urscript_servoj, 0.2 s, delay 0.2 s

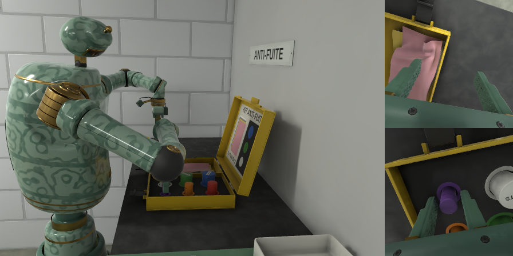R joints 72 24 -85 118 106 -118 132, 354 -57 878, 0 -1 -100, 2 100 -1, 36. L joints 119 73 -111 136 127 -103 95, 341 289 1006, -1 0 -100, 0 100 0, 80. Torso joints 321. Base. Camera 284 -1053 1328, 16 96 -22, 99 -16 2
servoj([1.2483, 0.4269, -1.4907, 2.0582, 1.8445, -2.0538, 2.3066]) # right
rq_move(172) # right
servoj([2.0819, 1.2655, -1.9338, 2.3802, 2.2141, -1.7993, 1.6543]) # left
rq_move(69) # left
set_torso([0.321])
set_base([0.000, 0.000, 0.0000])

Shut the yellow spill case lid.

servoj([1.3778, 0.4298, -1.4875, 2.1045, 1.9892, -2.0707, 2.3691]) # right
servoj([2.0815, 1.2648, -1.9337, 2.3792, 2.2139, -1.7989, 1.6539]) # left
set_base([0.000, 0.000, -0.0001])
